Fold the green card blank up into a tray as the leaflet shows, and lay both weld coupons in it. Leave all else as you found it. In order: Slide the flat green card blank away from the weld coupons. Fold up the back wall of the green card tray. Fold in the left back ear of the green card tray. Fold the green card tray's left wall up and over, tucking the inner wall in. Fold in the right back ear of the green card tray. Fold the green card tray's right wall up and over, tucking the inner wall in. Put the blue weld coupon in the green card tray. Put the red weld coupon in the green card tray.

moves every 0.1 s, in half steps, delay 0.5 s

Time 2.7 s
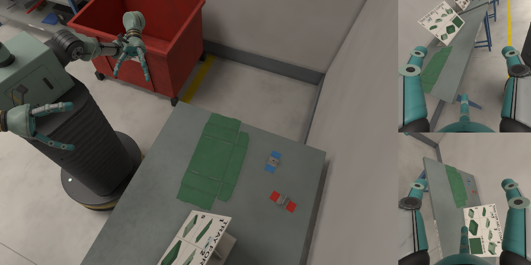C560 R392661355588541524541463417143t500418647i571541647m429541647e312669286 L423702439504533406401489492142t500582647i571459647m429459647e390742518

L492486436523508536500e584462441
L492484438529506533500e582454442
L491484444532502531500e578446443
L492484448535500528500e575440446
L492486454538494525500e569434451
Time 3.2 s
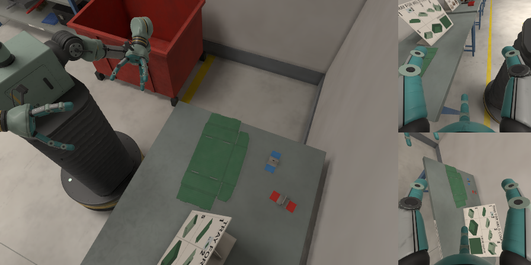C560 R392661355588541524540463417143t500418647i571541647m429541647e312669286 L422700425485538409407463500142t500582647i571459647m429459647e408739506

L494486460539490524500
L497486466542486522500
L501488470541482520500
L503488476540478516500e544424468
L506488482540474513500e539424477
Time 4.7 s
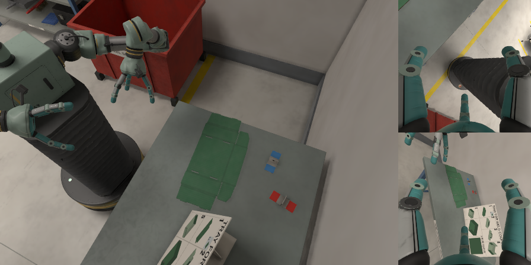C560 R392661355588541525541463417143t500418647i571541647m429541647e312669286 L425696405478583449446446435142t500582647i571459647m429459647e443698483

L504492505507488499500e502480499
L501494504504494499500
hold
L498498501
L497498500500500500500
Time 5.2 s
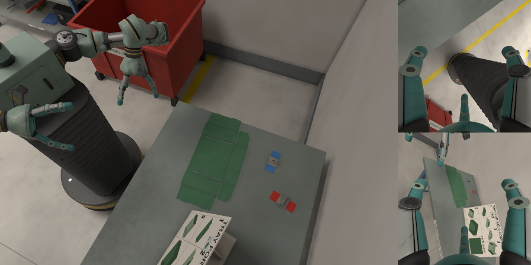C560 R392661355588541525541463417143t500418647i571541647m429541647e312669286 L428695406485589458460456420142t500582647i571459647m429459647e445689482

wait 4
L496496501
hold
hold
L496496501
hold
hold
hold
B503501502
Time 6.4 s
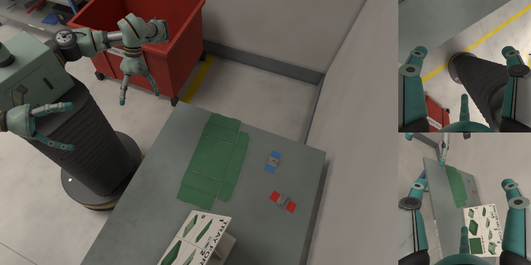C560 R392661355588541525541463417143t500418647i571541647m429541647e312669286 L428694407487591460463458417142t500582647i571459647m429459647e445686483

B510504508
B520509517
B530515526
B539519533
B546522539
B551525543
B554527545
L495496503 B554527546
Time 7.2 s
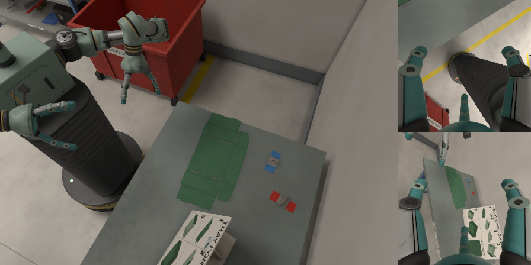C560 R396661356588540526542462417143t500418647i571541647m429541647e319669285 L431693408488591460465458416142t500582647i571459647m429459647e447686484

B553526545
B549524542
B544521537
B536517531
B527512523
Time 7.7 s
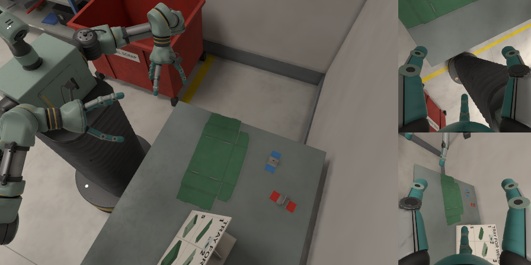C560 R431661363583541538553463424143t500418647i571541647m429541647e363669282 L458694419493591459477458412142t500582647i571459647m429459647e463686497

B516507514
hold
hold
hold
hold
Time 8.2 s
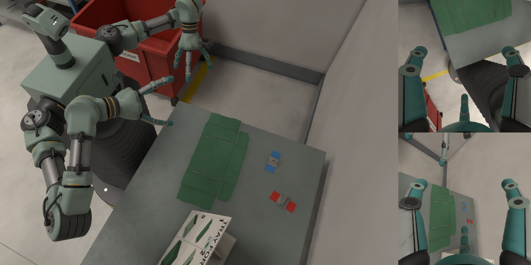C560 R464661375577541549563463432143t500418647i571541647m429541647e407668285 L484694435499591458489458410142t500582647i571459647m429459647e477686512

hold
hold
hold
hold
hold
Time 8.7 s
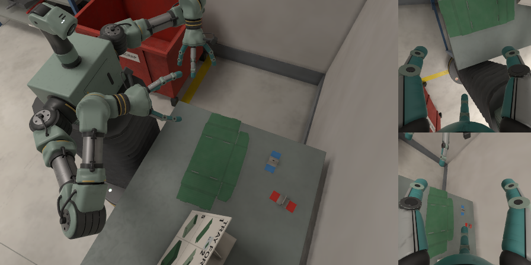C560 R468661377576540551564462434143t500418647i571541647m429541647e414668286 L486693437500591458491458410142t500582647i571459647m429459647e479686515

hold
hold
hold
E500504
E498522
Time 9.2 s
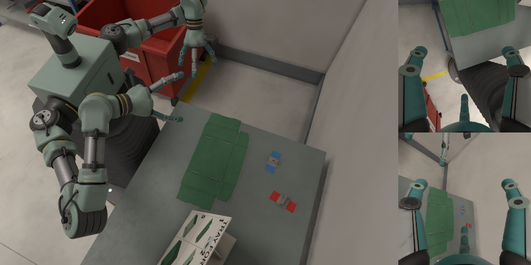C560 R469661378576541551565463434143t500418647i571541647m429541647e415669286 L487694437500591458491458410142t500582647i571459647m429459647e479686515

E497547
E495567
E496566
E497546
hold
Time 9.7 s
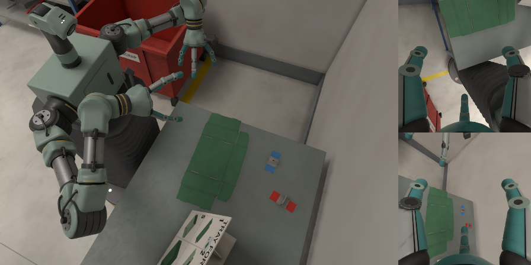C560 R469661378576541551565463434143t500418647i571541647m429541647e415669286 L487694437500591458491458410142t500582647i571459647m429459647e479686515

hold
hold
hold
hold
hold
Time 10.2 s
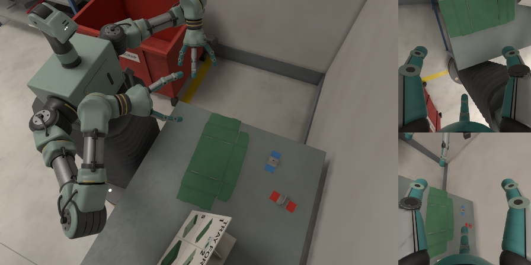C560 R469661378576541551565463434143t500418647i571541647m429541647e415669286 L487694437500591458491458410142t500582647i571459647m429459647e479686515

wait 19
Le494484511
Re499504498 Le487470521
Le482456530
Re500502500 Le480456529
Re500502500 Le481456526
Le479456527
Le481458521
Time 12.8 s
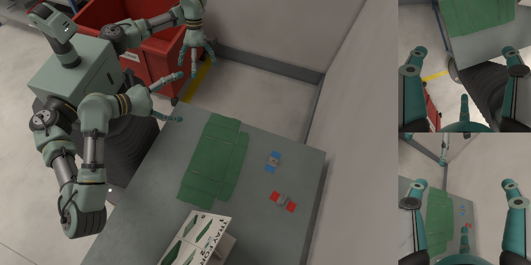C560 R469661377576541551565463434143t500418647i571541647m429541647e415669286 L487694437500591458491458410142t500582647i571459647m429459647e479686515

Le480456520
Le484462514
hold
hold
hold
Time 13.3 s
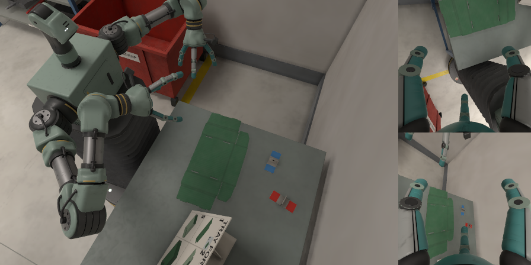C560 R469661378576541551565463434143t500418647i571541647m429541647e415669286 L487694437500591458491458410142t500582647i571459647m429459647e475676521

hold
R518520486501510508500t500508500i493496500m507496500 L501508488500502500500t500492500i493504500m507504500
R537542471505522517500t500512500i490494500m510494500 L505516476500504500500t500488500i489506500m511506500
R554560459507532525500t500511500i490494500m510495500 L509526466t500489500i490506500m510506500
R559564455509534526500t500509499i491495499m509495499 L512528462500506500500t500491500i491505500m509505500
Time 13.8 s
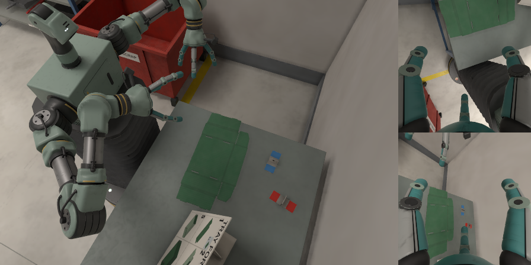C560 R469661378576541551565463434143t500418647i571541647m429541647e415669286 L487694437500591458491458410142t500582647i571459647m429459647e471669524

R555566456508534527500t500506500i491495500m509495500 L512528462500506500500t500494500i490506500m510506500
R550566459508534527500t500505500i490495500m509494500 L511526465500506500500t500495500i490506500m510506500
R543564459508534527500t500505500i490494500m510494500 L510526463500506500500t500495500i491505500m509505500
R541564460508534527500t500507500i490494500m510494500 L511526465t500493500i490506500m510506500
R540564461508534527500t500508500i490494500m510494500 L510528463500506500500t500492500i490506500m510506500
R536564462508534527500t500508500i490494499m510494499 L511526465t500492500i490506500m510506500
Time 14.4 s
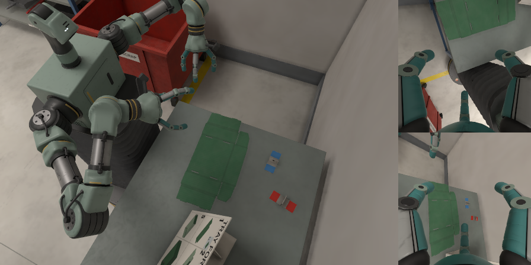C560 R477670372577548541558472423122t500431647i559534647m441534647e416671286 L488698433499591458489458410122t500569647i560466647m440466647e474671521

R534564463508534527500t500508500i490494495m510494495 L510526463500506500500t500492499i490506495m510506495
R530564465508534527500t500508500i490494491m510494491 L511526465500506500500t500492500i490506491m510506491
R527562466507532525500t500509500i488493487m512493487 L510526463500506500500t500491499i489506487m511506487
R524562470507532525500t500511496i496498494m505498494 L511528465500506500500t500489497i494503492m506503492
R520562471508534527500t500512492i496498494m504498494 L511528465t500488492i496502494m504502494
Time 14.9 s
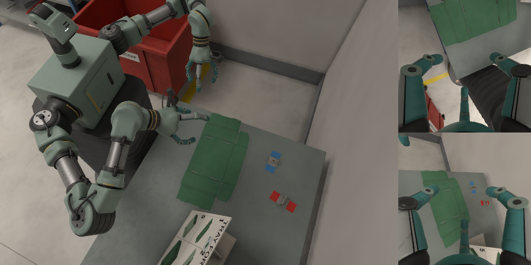C560 R487685363574562525541488410093t500441647i545526647m455526647e418674288 L491704425496591458486458410092t500559647i545474647m455474647e479673515

R518560472508534527500t500512489m502499498 L511526465500504500500t500488489i498501497m502501497
R517558475508534527500t500511491i499500499m501500499e526520519 L511526465500504500500t500489491i499501499m501501499
R514556477507534525500t500509498i493496496m507496496e524520520 L510526463500506500500t500491498i493504496m507504496
R513556479508534527500t500497503i499499499m501499499e528522525 L510528463500506500500t500503504i499500500m501500500
R510554483508532527500t500498500 L510526463498506501500t500502500
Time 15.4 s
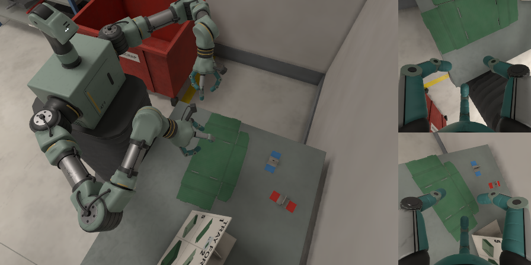C560 R494699355565575512520499402059t500454646i529516635m471516635e422677291 L494710417494591459482458411059t500546646i529483635m471483635e483676508

R509554485508532527500t500501496i499500500m500499500 L511526465498506501500t500499496i500500501m500500501
R506550489507532525500t500508495i492496496m508496496 L511526465500506500500t500492494i493505496m507505496
R504548489507534525500t500502497i501501501m499501501 L511526465500506500500t500498496i501500500m499500500
R503546492508534527500m497502501 L511528465
R504544494508534527500 L511528465500504500500
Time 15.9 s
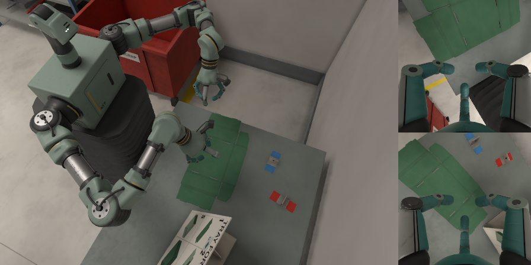C560 R498713349550587502494506400043t500469637i524514631m476514632e427680295 L497716410492591459479458412042t500531637i524486631m476486631e487679501

R504544498508534527500 L511528465500506500500t500501500
R503542501508534527500 L511526465500506500500
R502538505509534526500 L513526464500506500500
R501536506507532525500 L511526465500506500500
R501534508507532525500 L511528465
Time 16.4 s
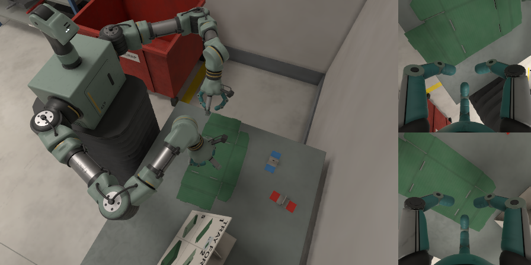C560 R499724346531595497468508405041t500470633i524514632m476514632e432683300 L500723402490591459475458413041t500530632i524486632m476486632e489683493

R501532513508532527500 L511528465500504500500
R503528516509534526500 L511528465500504500500
R504528518508534527500 L511526465500506500500
R503526516507532525500 L510526467500506500500
R501518513505522517500 L507516477
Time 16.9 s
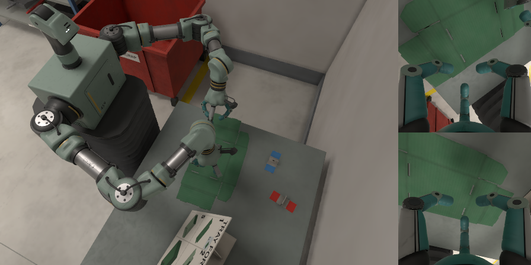C560 R500734347511599498445504417046t500469633i526516633m473515632e438686306 L503729395487591460472458414045t500531632i526485632m474485632e492686485

L501508488
hold
hold
hold
hold
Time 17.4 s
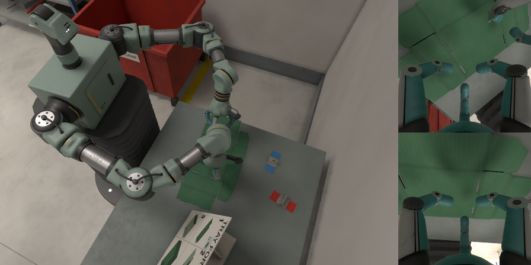C560 R500741350490599503426495433046t500469633i526516633m473515632e444688315 L506736387485591460469458415045t500531632i526485632m474485632e493689477

hold
R497496499
L500496500
R495494498
hold
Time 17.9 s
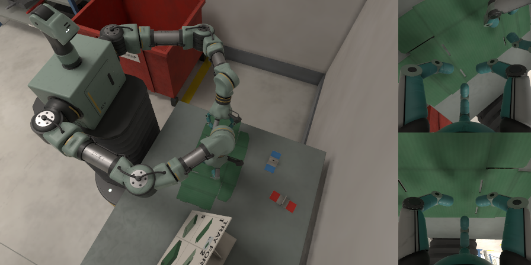C560 R500742351487599505423493436046t500469633i526516633m473515632e445689317 L506737386485591461468458415045t500531632i526485632m474485632e493689476

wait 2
R498498501 L490516491t500503503i505497505m495497505
L485532485500502500500t500507509i512493514m488493514
L485542485t500515513i514492513m486492513
L492534491
L497528497i505497503m495497503
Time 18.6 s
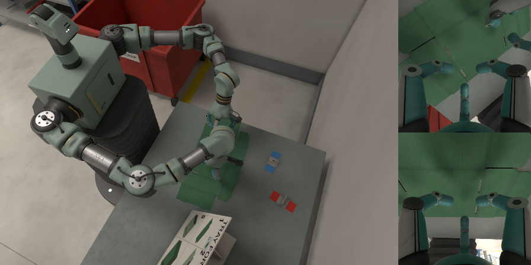C560 R500742351487599505423493436046t500469633i526516633m473515632e444688316 L507737386485591461468458415045t500531632i526485632m474485632e493689476

L498524501t500505502
L496522502t500501500
L496520500t500502500
L492514492
L487514486t500501500
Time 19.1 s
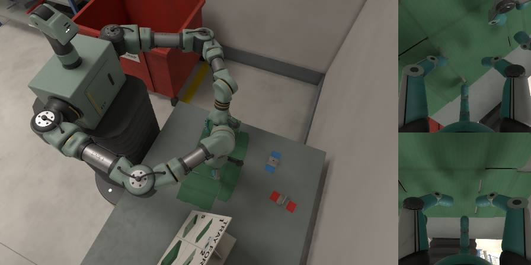C560 R500742351487599505423493436046t500469633i526516633m473515632e444688317 L505743383485591461467458415076t500545646i540477646m460477646e493693474

R501502502 L465514489
R504504505 L441514500i499499500m500499501
R504504509 L420512511
R505502511 L412512519m497497501
R503502512 L411510521i495497501m495495501
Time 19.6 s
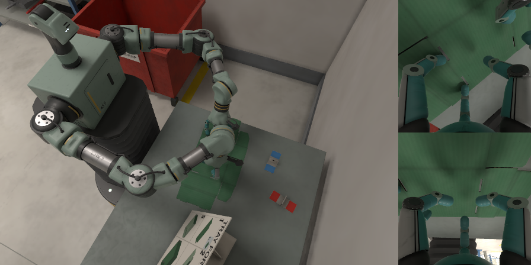C560 R500742351487599505423493436046t500469633i526516633m473515632e445688317 L505746383485591461467458415080t500548647i542477646m458477646e492695474

R503504512 L412510523i494497501m494494501
R503504512 L414510522i493497501m493493502
R505504511 L417510521i492497501m491493502
L437510516i491496501m491492502
Li491496500m490492501
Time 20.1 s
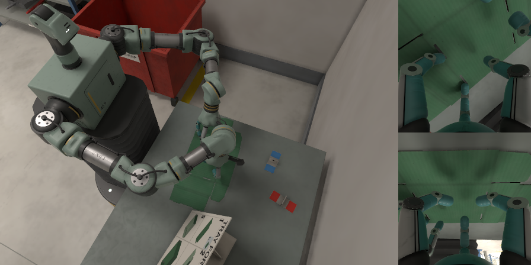C560 R501743352487599505423493436046t500469633i526516633m473515632e445689318 L493746384486591461467458415078t500548646i546478646m463480646e492696476

Li491496500m490492501
Li491496500m489491501
hold
Lm490491501
Li496496500m491490501
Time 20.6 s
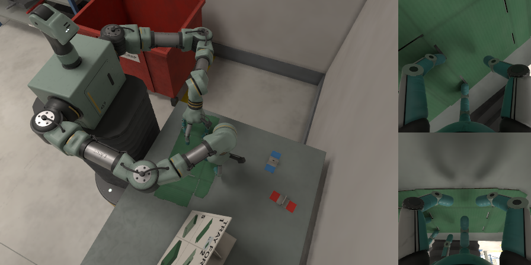C560 R503744354487599505423493436046t500469633i526516633m473515632e447689321 L479746387486591460467458416078t500548646i544477647m462479646e491698481

Li498496500
Li499496500m492490501
R498502501 L493502503t500492495i492505491m506501495
R499510498 L493484503t500488491i489508486m511504490
R499516498 L494468501t500488491m511504490
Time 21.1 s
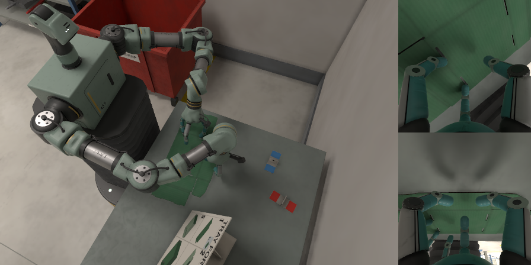C560 R503744354487599505423493436046t500469633i526516633m473515632e447689321 L478746388486591460467458415078t500548646i538476647m458478646e491698481

R499520498500498500500 L497456499t500486490i492507493m512507490
R497516499 L490470491497494499500i493505498m511506494
R497512499 L477490477494486501500i495503500m510506497
R497506499 L465506465490480502500i496502500
R497504499 L458514459488476503500t500498500
R497504499 L457518457488474503500t500500501m501501499
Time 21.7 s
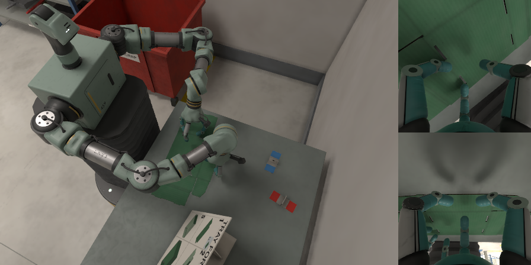C560 R503746354487599505423493436046t500469633i526516633m473515632e447690321 L478745388485591461468458415055t500537639i527483635m468481638e491697481

R497504499 L457518457488472503500t500498498i493504496m507504496
R497504499 L457518457488472503500t500497500i500501500m500500499
R498504501 L457516456487474501500t500496498i496502498m504502498
L464522463490478502500t500498501i503499502m497498502
R496504502 L477530477
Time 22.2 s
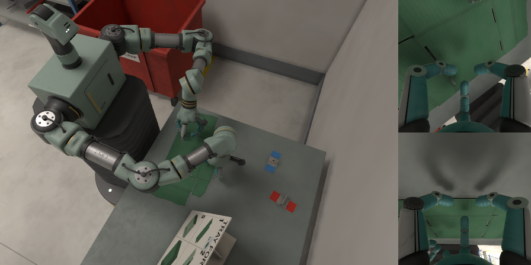C560 R503749354487599505424493436046t500469633i526516633m473515632e447692321 L473742383488589455476454415034t500527633i521488633m480488633e491699478

L489538490t500500501
R496504502 L496538495
R498502501 L498530495
Li501497501
hold
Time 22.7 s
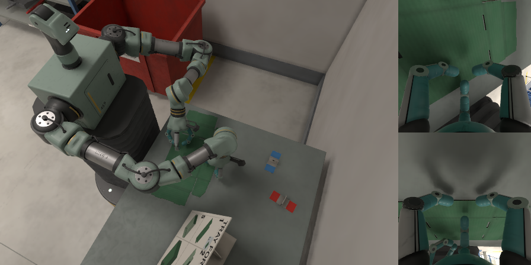C560 R503750354487599505424493436046t500469633i526516633m473515632e447693322 L465747374496584446494446416026t500523632i517490631m483490631e490708470

Li501495503m499495504
R498500496500498500500 Li501494503
Li501493504m498494505
Li501493504m498493505
R497502497499500498500e502510504 Li501492505m498492506
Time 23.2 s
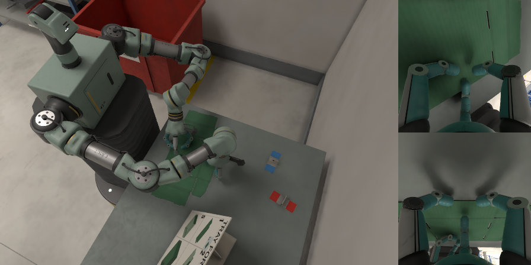C560 R503751354487599505424493436046t500469633i526516633m473515632e447694322 L464751372498584445496445417027t500523633i520493631m481492630e488712469

R495508498 Li502492505m498491506
R491512500498500496500 Li502491505
R487510501 Li502491505m497491506
R488504503502500505500 Li502491505m497490506
R492500501508500523500 Li503490505
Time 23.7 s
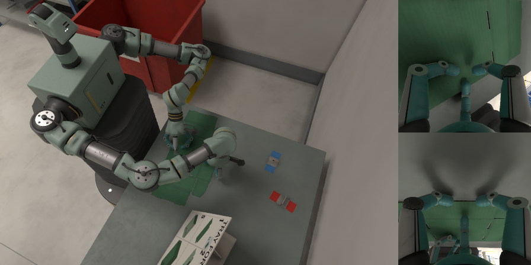C560 R503751354487599505424493435046t500469633i526516633m473515632e447694322 L464751372499584446495446416027t500523633i519492631m481492630e488712469

R495496502513500536500 Lm497490506
R496492502516500541500i500501500 Lm497490507
R495488502513500534500t500502500 Li504490506m497489507
R493486503510500522500
R489484505i500502500 Li504489506
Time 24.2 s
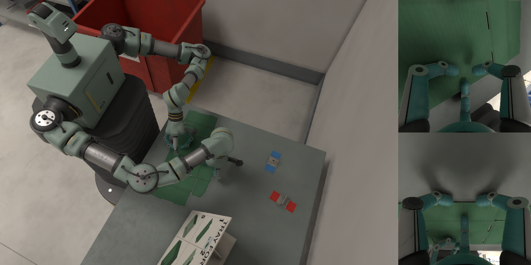C560 R502753354489599504424494435046t500468633i527515633m473515632e445696321 L464751372498584445495445416028t500523633i519491631m481491631e488711469

R485480506502498505500t500503499 Li505489506m497488507
R480478509502498505500i499502500
R476476510503498507500t500504499 L497526497500500500500m496488507
R471476515503498507500t500503500m501500500 Li506489506
R468476516504498509500t500505500i496499499m504498499
